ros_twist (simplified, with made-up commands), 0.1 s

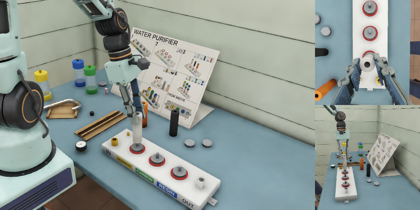R 346 -73 1007, 7 -27 -96, -96 -30 1, 29. Base. Camera -151 -564 1471, 66 54 -52, 66 -75 4

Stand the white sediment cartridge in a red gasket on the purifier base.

twist: {linear: {x: -0.002, y: -0.003, z: -0.047}, angular: {x: 0.00, y: 0.00, z: 0.00}}
gripper: {position: 0.022}
cmd_vel: {linear: {x: 0.000, y: 0.000}, angular: {z: 0.00}}
